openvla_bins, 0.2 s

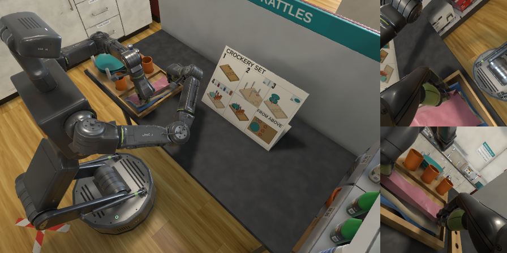R -98 -239 1249, -17 33 93, -66 -74 14, 0, tips 15 40 125, 25 50 126, 7 53 126, -10 43 56, -22 42 51. L -234 -127 1171, -23 36 91, -67 -73 13, 0, tips 15 -36 126, 24 -49 125, 5 -49 126, -10 -43 56, -22 -42 51. Base. Camera 1753, 0 -57 -82

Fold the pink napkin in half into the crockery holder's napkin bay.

129 131 130 129 127 129 0 128 128 128 128 128 128 128 128 128 128 128 128 128 128 128 129 130 130 129 127 129 0 128 128 128 128 128 128 128 128 128 128 128 128 128 128 128 128 128 128
